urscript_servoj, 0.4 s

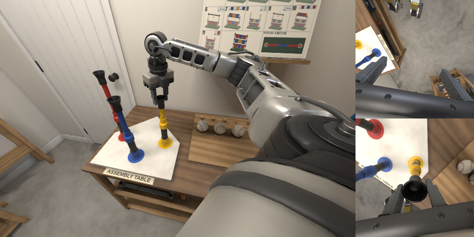R joints 89 56 -76 93 -92 101 38, 481 -309 316, 6 0 -100, -3 -100 0, 44. L joints 160 40 -112 100 -35 107 -122, 292 178 571, 0 0 -100, 0 100 0, 110. Torso joints 482. Base. Head -43 40. Camera 102 -58 584, 56 -52 -64, -68 -73 0
servoj([1.5561, 0.9827, -1.3268, 1.6202, -1.6058, 1.7544, 0.6560]) # right
rq_move(152) # right
servoj([2.7883, 0.7025, -1.9554, 1.7450, -0.6115, 1.8759, -2.1271]) # left
rq_move(0) # left
set_torso([0.482])
set_base([0.000, 0.000, 0.0000])
set_head([-0.7510, 0.6992])

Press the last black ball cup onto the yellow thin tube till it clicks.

servoj([1.5565, 0.9771, -1.3308, 1.6168, -1.6039, 1.7651, 0.6590]) # right
rq_move(104) # right
servoj([2.7883, 0.7036, -1.9558, 1.7472, -0.6121, 1.8750, -2.1268]) # left
set_base([0.000, 0.000, 0.0004])
set_head([-0.7495, 0.6989])
